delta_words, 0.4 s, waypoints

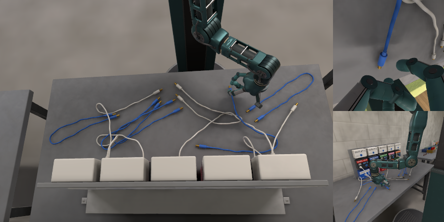R 188 993 438, -56 80 19, -76 -60 27, 34, tips 0 29 107, 20 12 152, -20 11 152. Base. Camera 1799, -11 94 32, 99 11 0

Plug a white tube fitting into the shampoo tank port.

R left 49 up 65 near 64 ccw 10 tipleft 1 open 1t500500500i500500500m498501500 B500500500
